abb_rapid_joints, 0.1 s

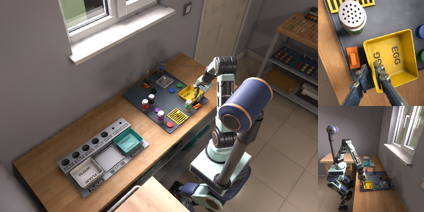R joints 38 30 -9 112 22 33 -152, 400 -322 54, 18 0 -98, 98 -3 18, 18. Torso joints 309. Base. Camera -187 792 1364, 42 -50 -76, -74 -67 4
MoveAbsJ [38.0,29.7,-8.9,111.9,22.2,33.2,-151.8], vmax, fine, tool0;
g_MoveTo 18.0;
Set_torso [309.1];
Set_base [0.0,0.0,0.0];

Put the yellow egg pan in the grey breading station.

MoveAbsJ [37.7,30.5,-9.2,112.0,23.3,32.2,-152.8], vmax, fine, tool0;
Set_base [-0.1,0.0,0.0];
